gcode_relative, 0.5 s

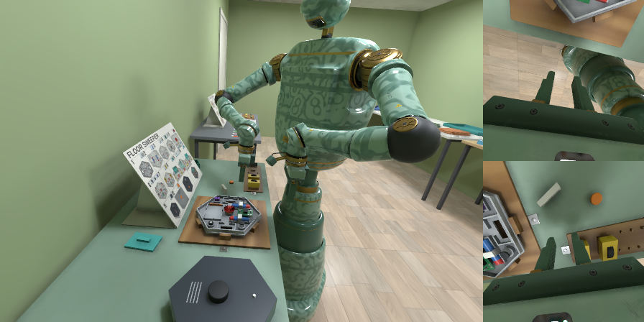R 299 -88 74, 6 -3 -100, -50 -87 -1, 29. L 252 179 122, 0 0 -100, -50 -87 0, 32. Base. Camera 725 675 512, -45 -81 -38, -89 46 6

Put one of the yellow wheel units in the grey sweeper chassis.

T1 G91 G1 X-79.8 Y-41.4 Z0.5 A1.5 B2.2 C0.4 S28.7
